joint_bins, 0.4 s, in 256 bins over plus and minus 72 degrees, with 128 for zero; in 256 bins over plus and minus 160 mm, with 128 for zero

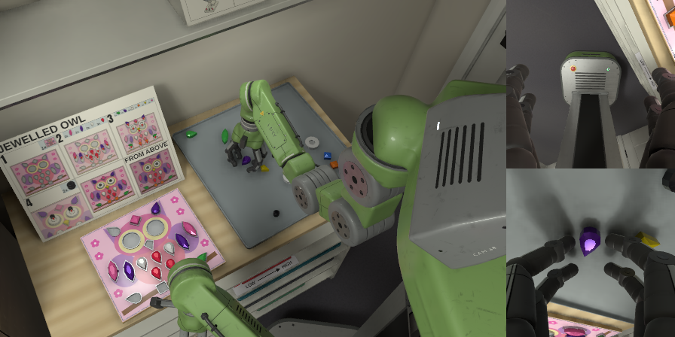R joints 56 -3 43 60 139 136 -87, 342 -509 24, 6 19 -98, -95 30 0, 31, tips 18 -24 147, 18 24 147, -18 24 147, -18 -23 146. L joints -32 -34 87 56 124 142 -114, 388 6 135, 0 0 -100, 0 -100 0, 126, tips 18 74 147, 18 -74 147, -18 -74 147, -18 74 147. Torso joints 741. Base. Camera 291 284 1224, 2 -54 -84, -99 -11 5

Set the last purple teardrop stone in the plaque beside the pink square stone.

128 128 128 128 128 128 128 32 128 135 128 128 121 128 128 121 128 128 133 128 128 128 128 128 128 128 128 255 128 128 128 128 128 128 128 128 128 128 128 128 128 128 128 128
